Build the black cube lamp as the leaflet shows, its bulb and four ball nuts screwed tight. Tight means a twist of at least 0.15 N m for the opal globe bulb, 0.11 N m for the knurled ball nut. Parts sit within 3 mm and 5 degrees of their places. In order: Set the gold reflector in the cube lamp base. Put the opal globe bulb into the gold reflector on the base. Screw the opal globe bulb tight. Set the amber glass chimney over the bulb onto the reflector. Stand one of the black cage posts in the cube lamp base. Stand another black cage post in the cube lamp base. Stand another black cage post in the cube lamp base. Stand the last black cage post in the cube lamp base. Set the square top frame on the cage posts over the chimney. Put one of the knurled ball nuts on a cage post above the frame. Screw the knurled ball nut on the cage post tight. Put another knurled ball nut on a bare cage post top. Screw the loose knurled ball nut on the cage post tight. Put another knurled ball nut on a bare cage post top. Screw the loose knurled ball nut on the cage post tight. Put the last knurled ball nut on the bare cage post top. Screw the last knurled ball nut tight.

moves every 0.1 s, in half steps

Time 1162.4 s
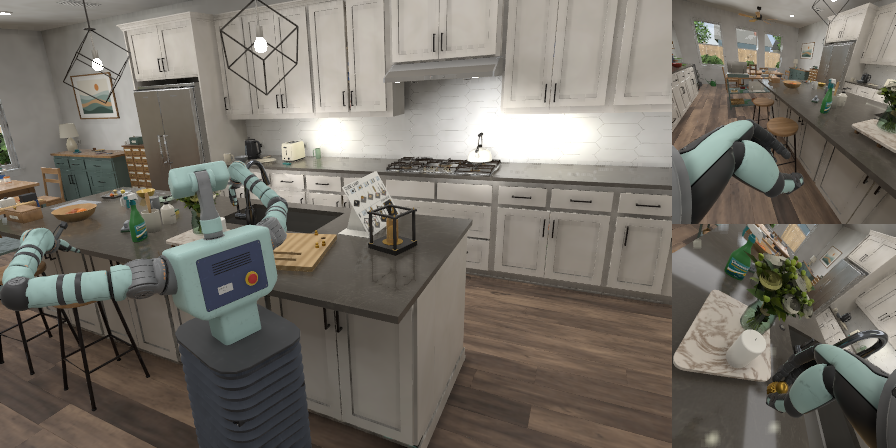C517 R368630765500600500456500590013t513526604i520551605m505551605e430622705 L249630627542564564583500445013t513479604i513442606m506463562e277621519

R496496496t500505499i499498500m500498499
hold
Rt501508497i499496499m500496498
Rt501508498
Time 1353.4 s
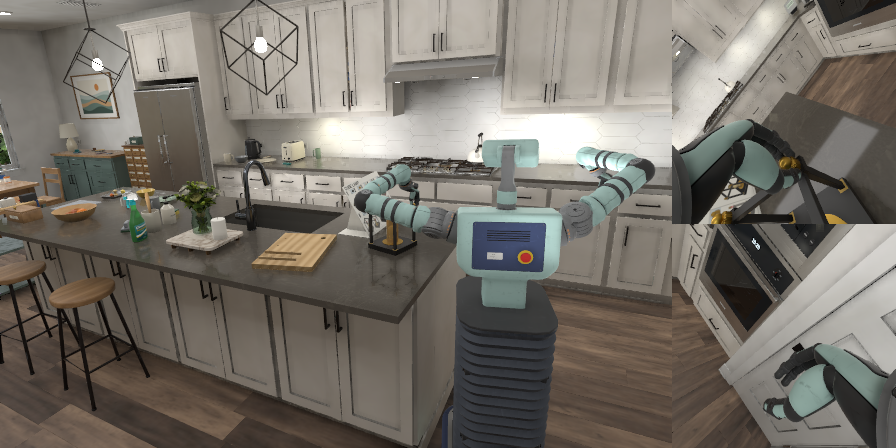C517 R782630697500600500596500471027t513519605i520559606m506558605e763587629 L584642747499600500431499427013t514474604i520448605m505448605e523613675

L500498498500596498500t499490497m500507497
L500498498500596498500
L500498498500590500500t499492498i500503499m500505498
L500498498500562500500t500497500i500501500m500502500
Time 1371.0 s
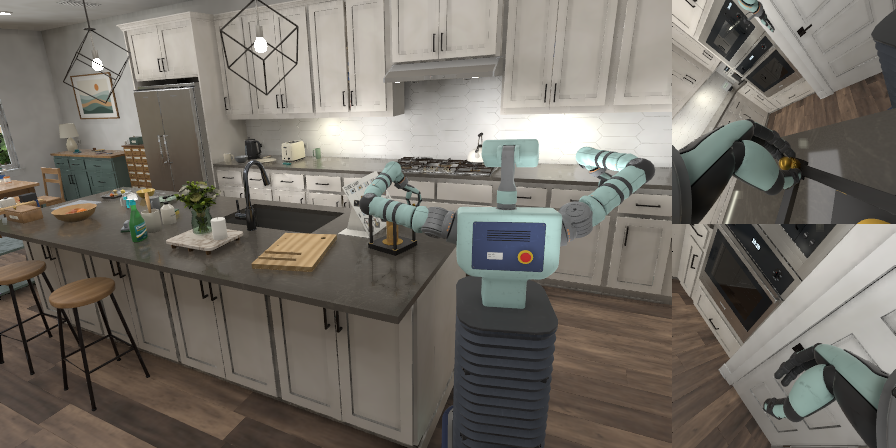C517 R782630697500600500596500471027t513519605i520559606m506558605e763587629 L584642747500600500401501488013t514474604i520449605m505447605e529619684

L500496496500502502500t500502500m500499500
L500496496500478500500t500502500i500498500m500498500
L500496496500444500500t500502500i500498500m500498500
L498496498500416500500
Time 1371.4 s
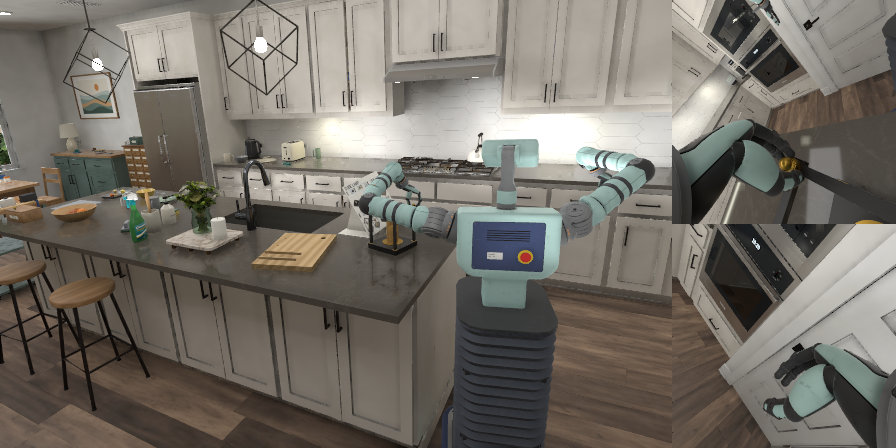C517 R782630697500600500596500471027t513519605i520559606m506558605e764587629 L584642747500600500404500471018t514476604i520446605m505445605e527617681

L500496496500404500500
L500496496500402500500i500498500m500498500
L502498498500402498500
L502498498502402498500t499501500i500498500
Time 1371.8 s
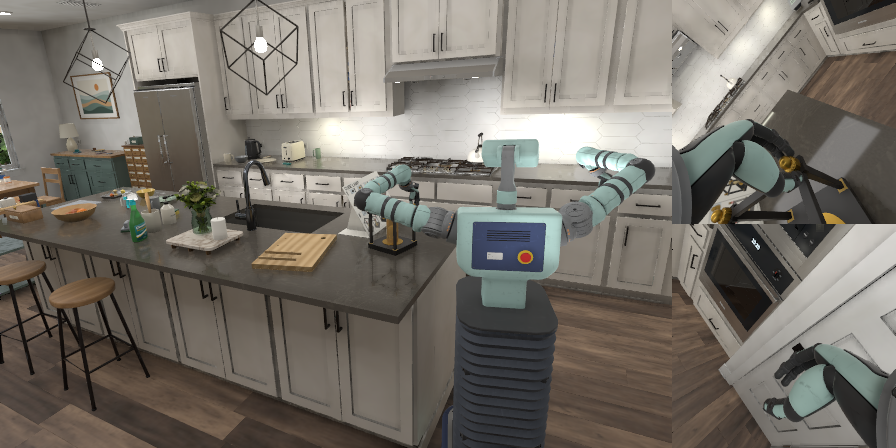C517 R782630697500600500596500471027t513519605i520559606m506558605e763587629 L584642747500600499448499414020t514477604i520444605m505443605e523610674

L500496498502402500500i500498500m500499500
L500496498500402500500t499502500
L500496498500402502500
L500496498502402502500t500499501i500502500m500502500
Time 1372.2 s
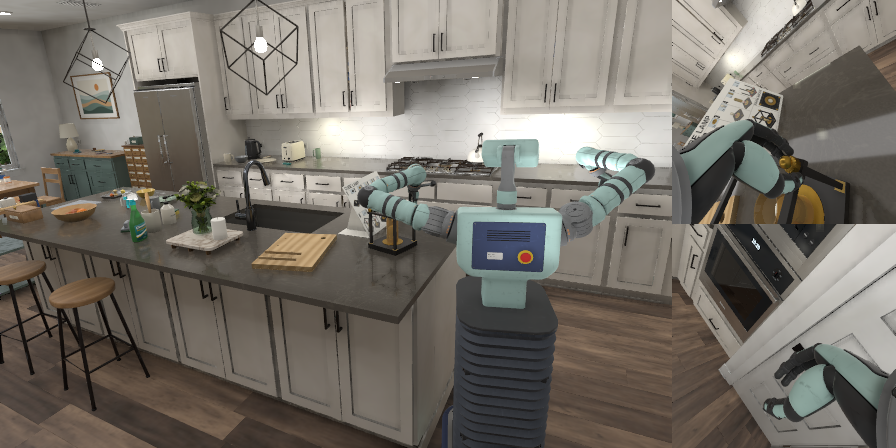C517 R782630697500600500596499471027t513519605i520559606m506558605e763587629 L584642747501600499520499402023t513478604i520443605m505442605e528609681

L502496498502402502500t500497501i500504500m500504500
L502496498500406504500i500504500m500504500
L502496498500436504500t500499500i500500501m500500501
L500496498500472504500t500495499i500502500m500502500
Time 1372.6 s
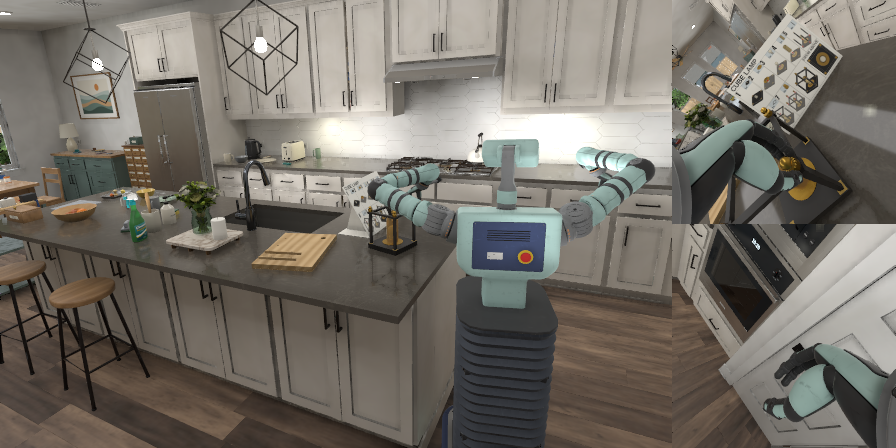C517 R782630697500600500596500471027t513519605i520559606m506558605e763587629 L585642747501600500574500433018t513476605i520446605m506445605e538605691

L498496496500500502500t500491498i499504499m500504499
L498496496500522500500t501487496i499507498m500507497
L498498496498556500500t501491498i499504499m500505498
L498498498498584500500t500494498
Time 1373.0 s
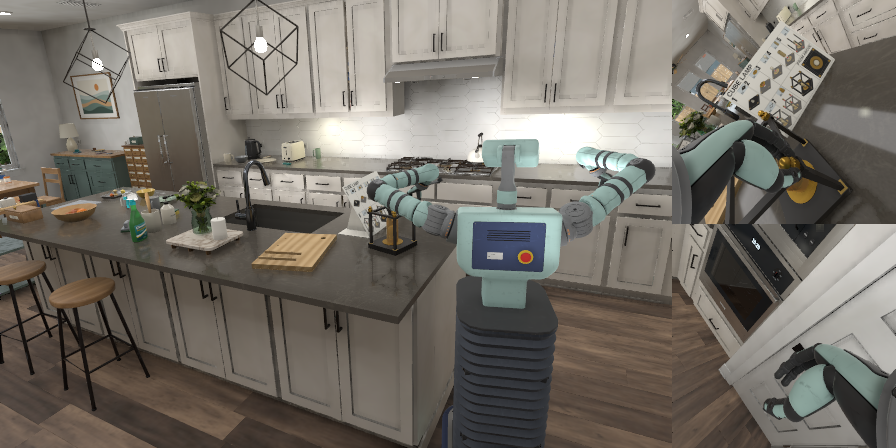C517 R782630697500600500596500471027t513519605i520559606m506558605e763587629 L585642747500600500561500421012t514472604i520448605m506446605e535607689

L496496498500596498500t499493498i500504499m499505498
L496496498500600498500t499491497m499506498
L498498498502600500500t499490497i500505499
L498496498502600500500
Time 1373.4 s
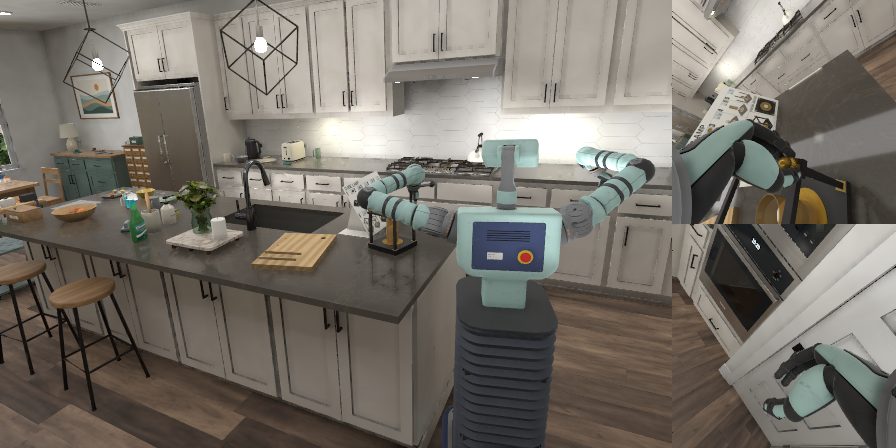C517 R782630697500600500596500471027t513519605i520559606m506558605e763587629 L584642746499600499493499400012t514472604i520448605m505447605e525611677

L498496498500600498500t499490497
L498496500500598498500
L498496500500598498500t499491497i499503498e505516514
L500496500500598498500t498492498i499503499m500504499
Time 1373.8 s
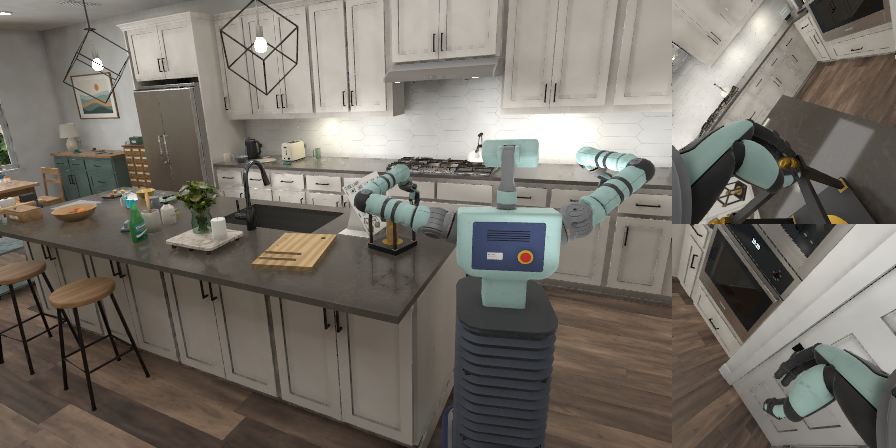C517 R782630697500600500596500471027t513519605i520559606m506558605e763587629 L584642746499600500427499431012t514472604i520449605m505447605e523612675

L500496500500598498500t498493498
L500496500500594498500t499494499i499502500m500503499
L502496500500566498500t500498499i500501499m500501499
L502496498500534500500t500501500i500500499m500500499
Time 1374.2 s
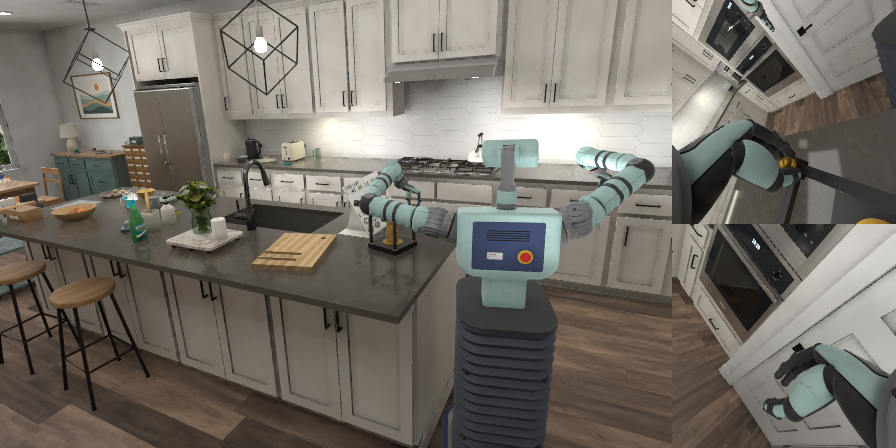C517 R782630697500600500596500471027t513519605i520559606m506558605e763587629 L584642747500600500401500488013t514473604i520448605m505447605e529619685

Lt500501500i500499500m500499500
L500496496500504500500t499502500i500498500m500498500
Lt499502500i500497500m500497500
Lt499504500i500497500m500496500
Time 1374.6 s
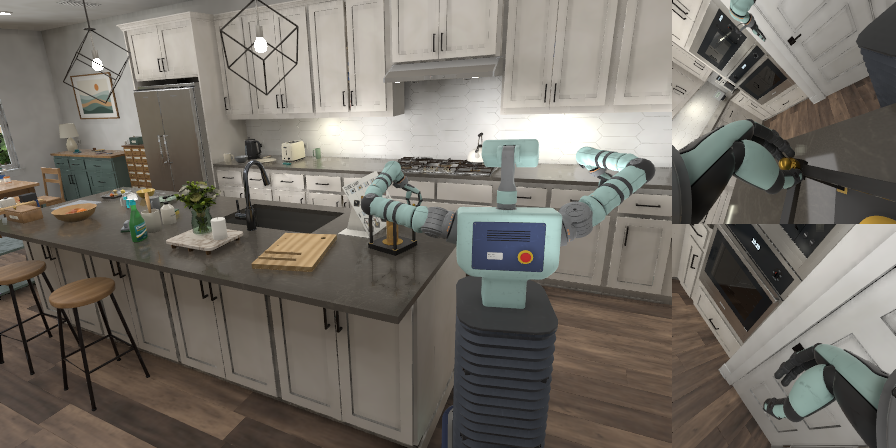C517 R782630697500600500596500471027t513519605i520559606m506558605e763587629 L584642747500600500400500494017t514475604i520446605m505445605e530619686

Lm500498500
L500498498500498500500i500498500m500499500
L500498498500488500500t499502500
L500496496500474500500
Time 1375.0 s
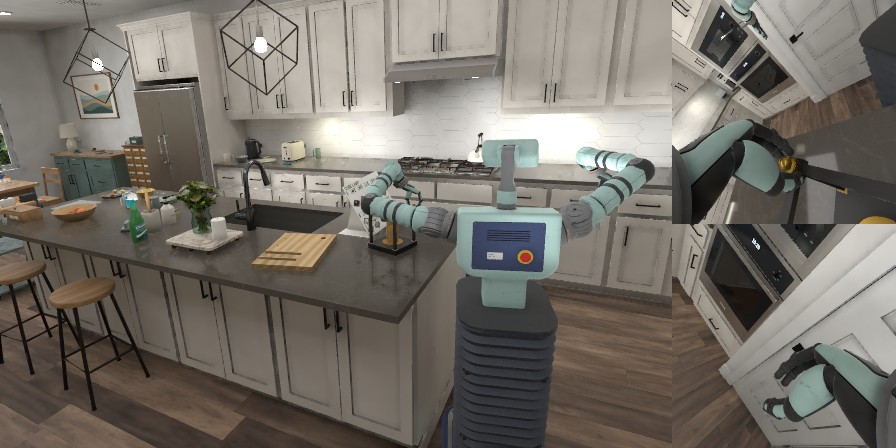C517 R782630697500600500596500471027t513519605i520559606m506558605e763587629 L584642747500600500401500490023t514478604i520443605m505443605e529619685

L498496496500444500500i500499500m501499500
L498498496500416500500
L500496496500406500500
L500496496500404500500
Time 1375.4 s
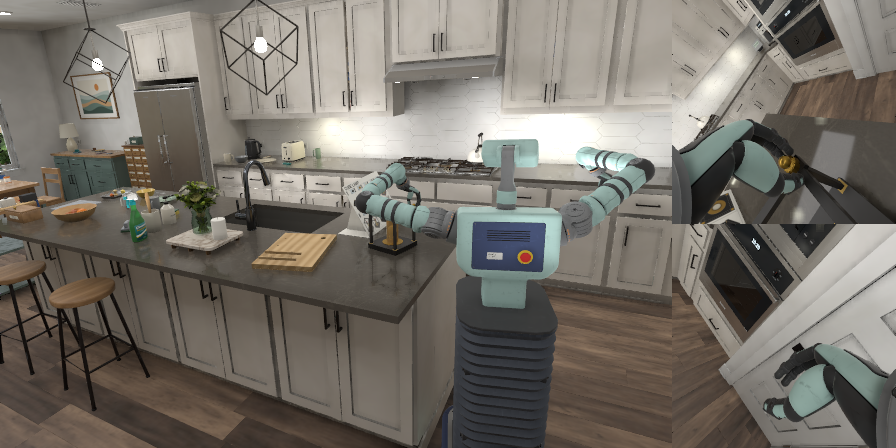C517 R782630697500600500596500471027t513519605i520559606m506558605e764587629 L584642747499600499420499439025t513479604i520442605m506442605e524613676

L502496498502402500500
L502498498502402500500
L500498498502402500500
L500496498502402500500
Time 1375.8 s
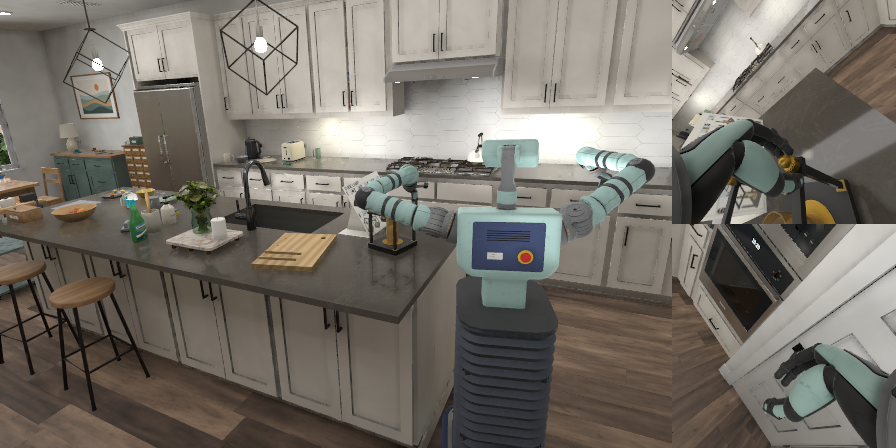C517 R782630697500600500596500471027t513519605i520559606m506558605e763587629 L584642746500600499482499402025t513479604i520442605m506442605e524609675

L500496498502402500500
L502496498500402502500t500497500i500502500m500503500
L502496498500402502500t500495500i500504500m500505500
L502496500500408504500t500495500
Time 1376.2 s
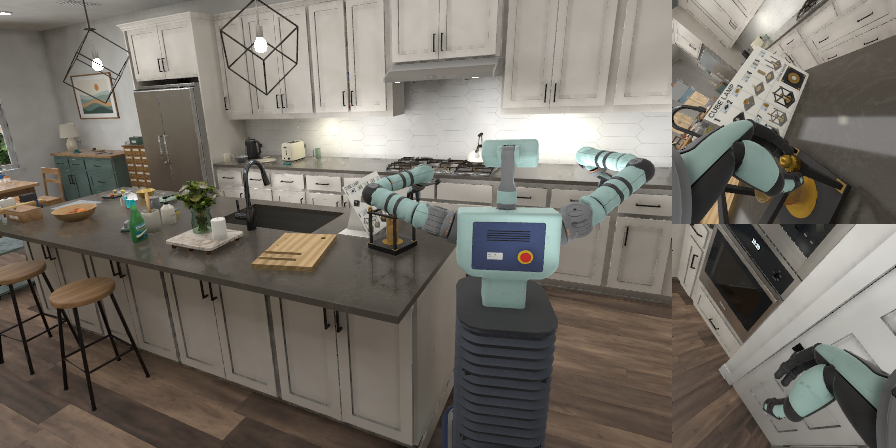C517 R782630697500600500596499471027t513519605i520559606m506558605e763587629 L584642746502600499554499416020t513477604i520444605m506444605e533608687

L500494500500436504500t500496500i500504500m500504500
L500494498502470502500i500501500m500501499
L498496496500500502500t500494498i499502500m499503499
L496498496498524502500t501489497i499503499m499505498
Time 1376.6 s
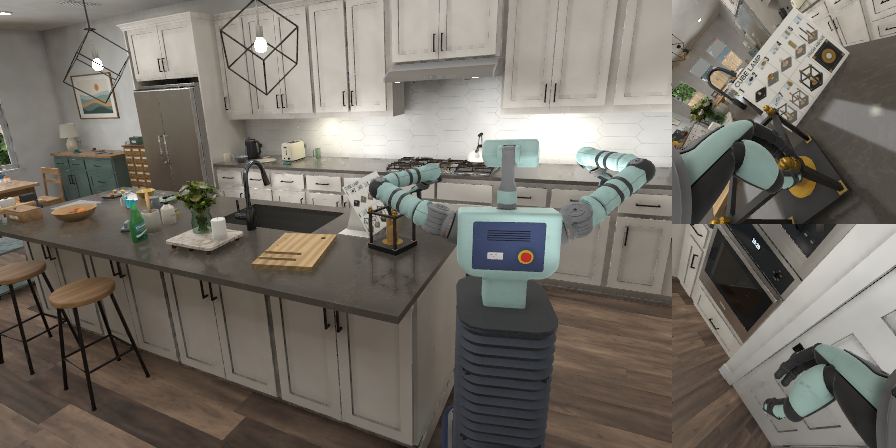C517 R782630697500600500596500471027t513519605i520559606m506558605e764587629 L585642747500600500575500434015t513474605i520446605m506446605e539604691

L498498496500556500500t501490497i499504499
L498498498500584500500t500489497i499506498m500506498
L496498498500596500500
L496498498500598498500
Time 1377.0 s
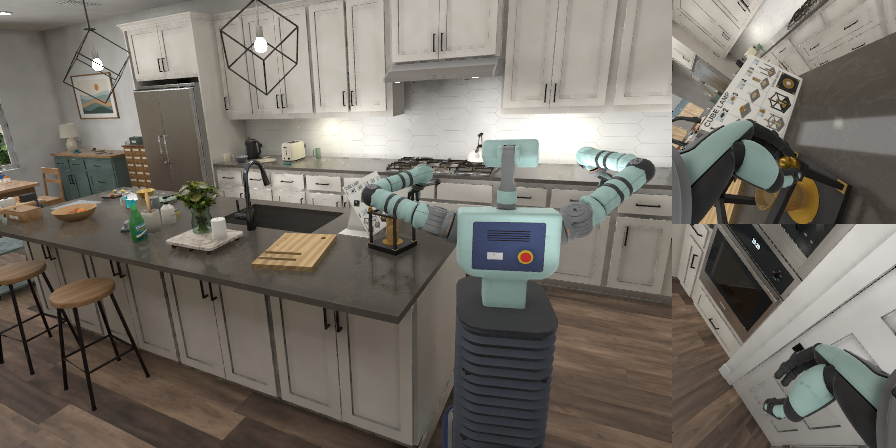C517 R782630697500600500596500471027t513519605i520559606m506558605e763587629 L584642747500600499529499404013t513473604i519447605m505448605e529610683

L498498498500600498500
L500496498500600500500
L500496500502600498500
L498496500500600498500
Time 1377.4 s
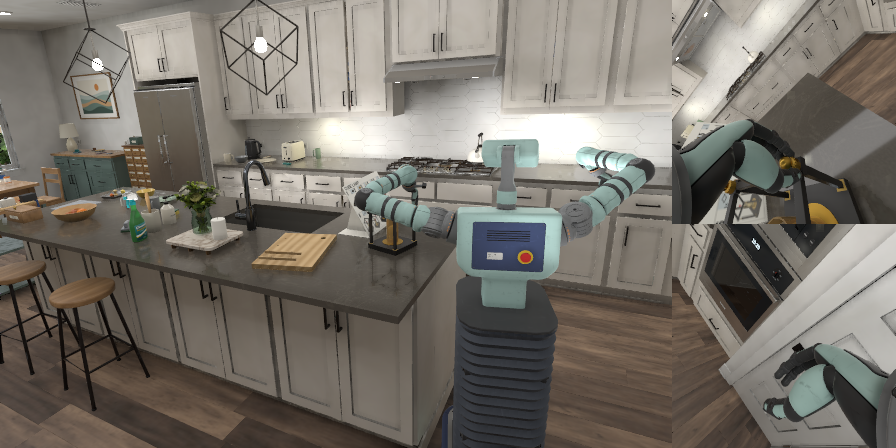C517 R782630697500600500596500471027t513519605i520559606m506558605e763587629 L584642746499600499456499410013t513473604i519447605m505448605e523611674

L498496500500598498500
L500498500500598498500
L500498500500600498500
L502496498500594498500t499492498i500504499m500504499
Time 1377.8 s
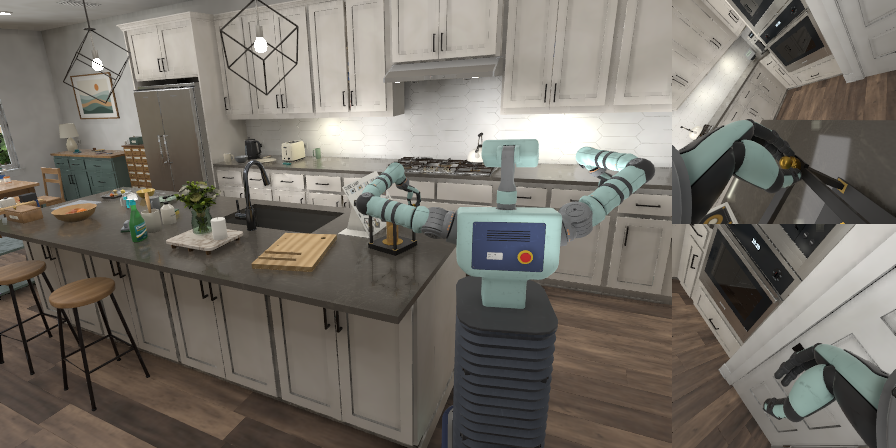C517 R782630697500600500596500471027t513519605i520559606m506558605e763587629 L584642747499600500407499463013t513473604i519447605m505448605e526618680

L502496498500566498500t500497500i500501500m500501500
L502496498500532500500t500501500i500499500m500499500
L500496496500502500500t500501500i500499500m500498500
L500498496500476500500t500502500i500498500m500498500
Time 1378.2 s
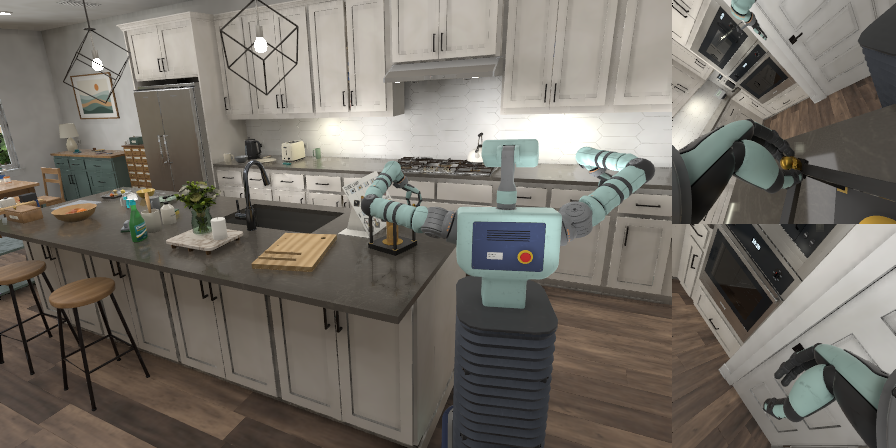C517 R782630697500600500596500471027t513519605i520559606m506558605e763587629 L584642747500600500400500491016t513475605i520446605m505447605e530620686

L500498496500444500500t500502500i500497500m500497500
L500496496500416500500t500503500m500497500
L500496496500404500500t500503500i500499500m500497500
L500496496500402500500i500499500
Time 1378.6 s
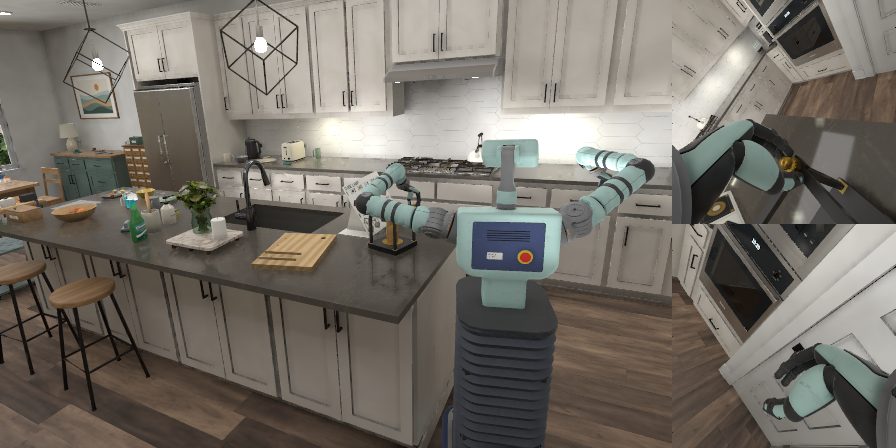C517 R782630697500600500596500471027t513519605i520559606m506558605e763587629 L584642747499600499420499440022t513478605i520443605m505444605e524615676

L502496498502402500500
L502496498502402500500i500499500m500499500
L500496498502402500500
L500496498502402500500
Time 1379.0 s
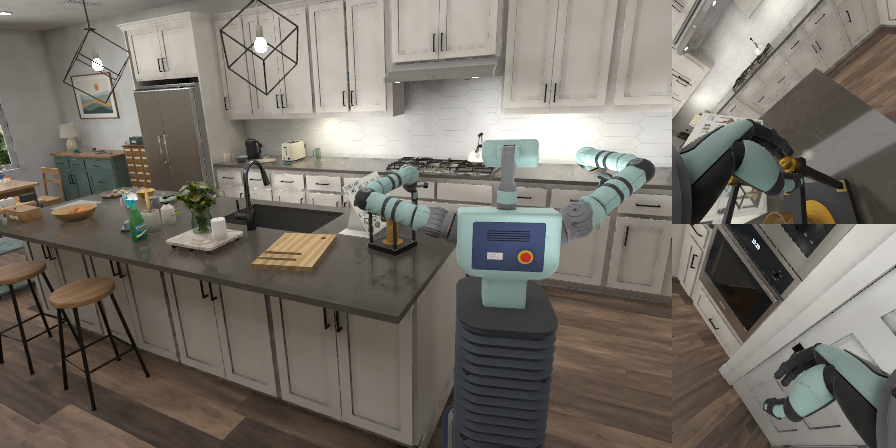C517 R782630697500600500596500471027t513519605i520559606m506558605e763587629 L584642746500600499482499402024t513479605i520443605m505442605e524610676

L500496498502402500500
L500496498500402502500t500496499i500502500m500503500
L502496498500402502500t500494499i500504500m500505500
L502496498502408502500t500495500m500505500
